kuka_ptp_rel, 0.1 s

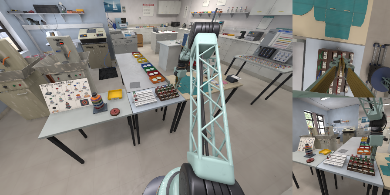R joints 30 56 71 0 52 60, 867 -486 108, 0 0 -100, -100 0 0, 2. Torso joints 148. Camera 60 182 787, 72 -25 -65, -33 -94 0

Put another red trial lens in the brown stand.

PTP_REL {A1 0.01, A2 0.23, A3 0.01, A4 0.00, A5 -0.22, A6 -0.01}
GRIP(0.0)
